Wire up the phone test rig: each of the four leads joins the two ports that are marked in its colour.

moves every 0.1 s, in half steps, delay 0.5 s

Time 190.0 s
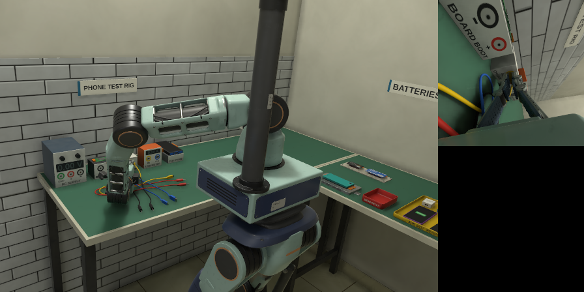C520 R428654592492505600495400504007e453577480

hold
hold
R498494482
R496486450
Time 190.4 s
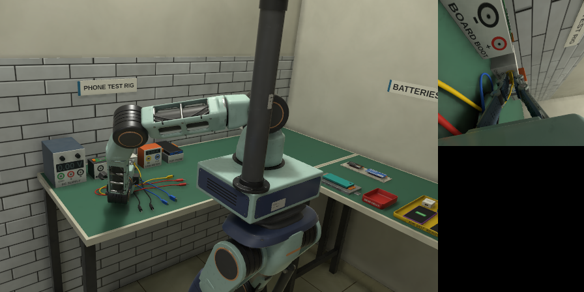C520 R428655592492505600495400505021e453577480

R496472438502504504500
R502454450502510511500
R509454474502514518500
R516468492504520525500
R520482502506524529500
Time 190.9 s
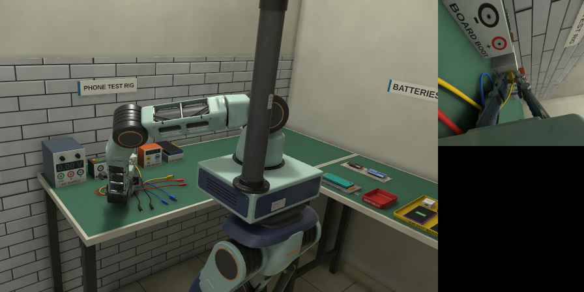C520 R428654589492505600495400505021e453574476

R521490505506522529500
R523494506505522528500
R523494506503522530500
R520494507505524531500
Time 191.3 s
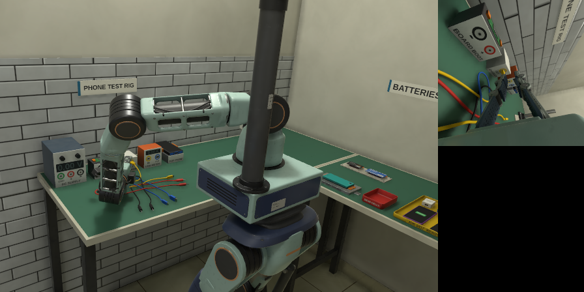C520 R429645580499504600506400504021e453567473

R518494506505522528500
R521496505505522528500
R521496505505522531500
R520498507503522530500
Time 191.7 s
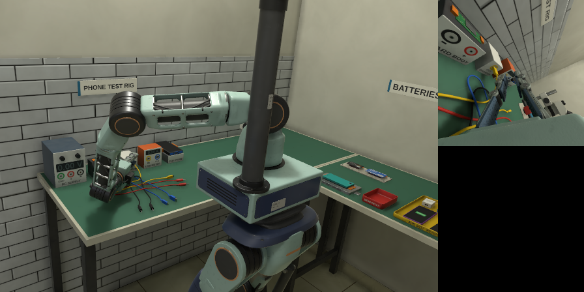C520 R434643581516502599527404497021e452567478

R520498507505522528500
R521500505505522528500
R521502505505522528500
R521500505503522530500
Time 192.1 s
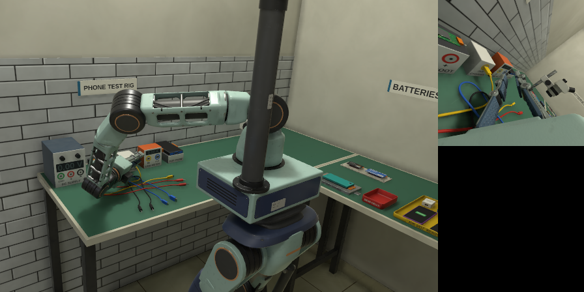C520 R438642582532504595547413487021e452567483

R519500504503524530500
R519500504505524528500
R521504505505522528500
R523502506506522529500
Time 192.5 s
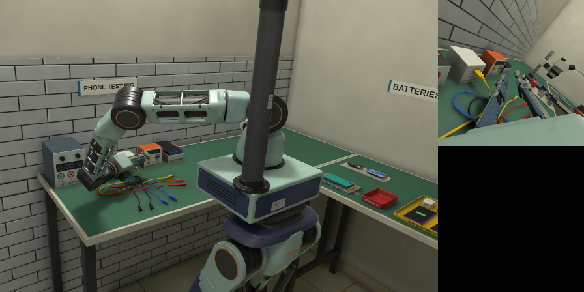C520 R443642583546509588562425475021e451565488

R523500506506522529500
R521500505503522530500e502470528
R521500505503522530500e503466530
R523498506506522529500
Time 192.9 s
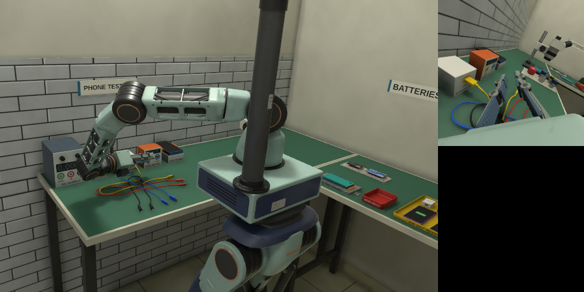C520 R447642584558518579571441461021e452562494

R525500506506524529500
R523498506505522528500
R523498506503522530500
R523500506505522528500
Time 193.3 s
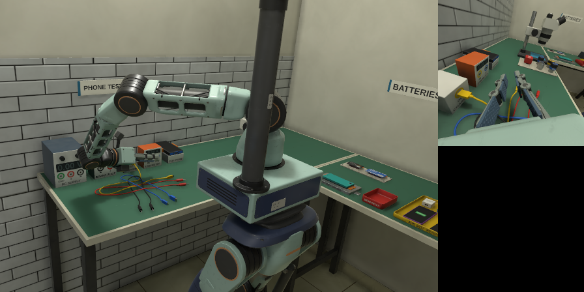C520 R452642585566529570574460447021e452556500

R524502508506522529500
R523504506506520526500
R519506504504516522500
R513510502501512516500
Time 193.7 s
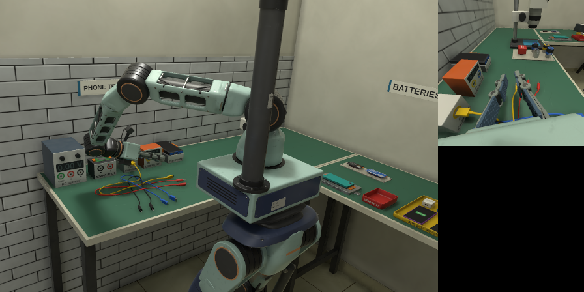C520 R457642586569541560571478433021e453549504

R508512503500508510500
R504510501501504506500
R503506500
R500502500
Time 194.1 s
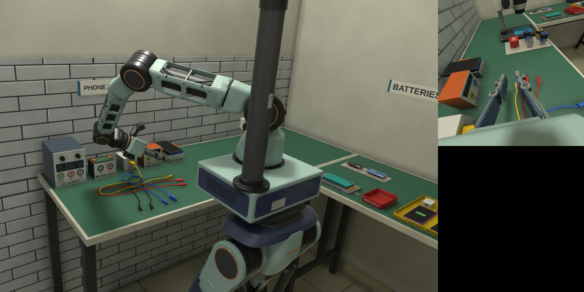C520 R462643588568553551562495422021e455542507

hold
hold
hold
R506528502500498500500
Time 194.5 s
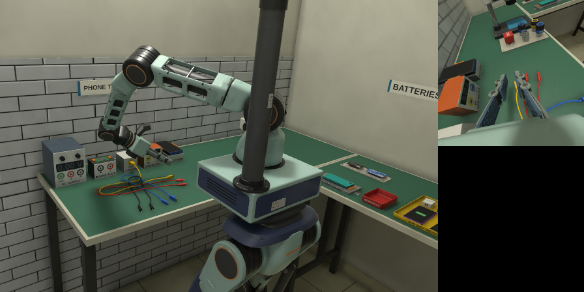C520 R463645588567557548558500419021e456541509

R508556503500496500500
R506562502500496500500
R503552500
R500540500
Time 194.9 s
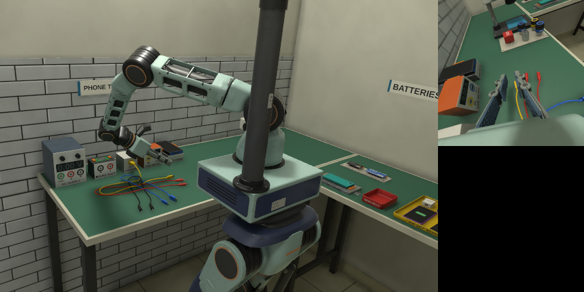C520 R463645588567557548558500419021e456541509

R500528500
R500514500
R500506500
hold
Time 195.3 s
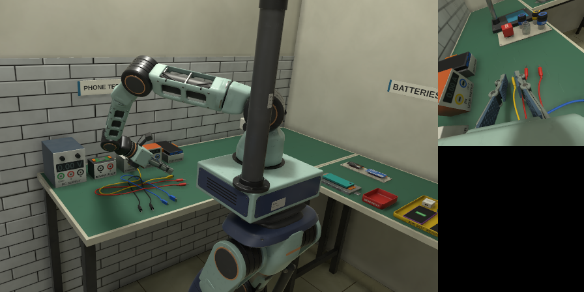C520 R465657588566557549560500420021e454550509

R500504500
hold
hold
R500504500500500500479
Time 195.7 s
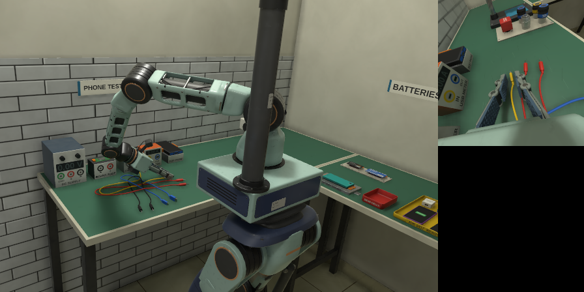C520 R465661588566557549560500420021e454553510

hold
hold
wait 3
R496486502500496497500
R493458503499492492500
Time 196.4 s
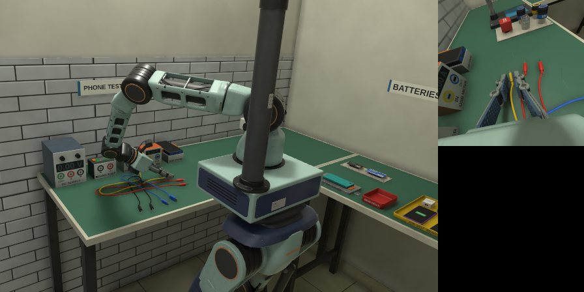C520 R465661588566557549560500420007e454554510

R492444504497488483500
R491452506495482476500
R487466508494478471500
R488478506495478469500
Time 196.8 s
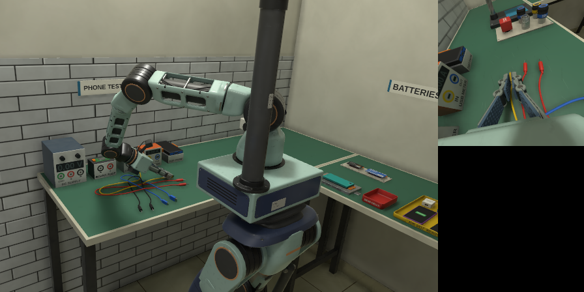C520 R465661588566557549560500420006e454553510

R488486506497478470500
R488490506495478472500e497520490
R488490506494476471500
R490490507494476471500
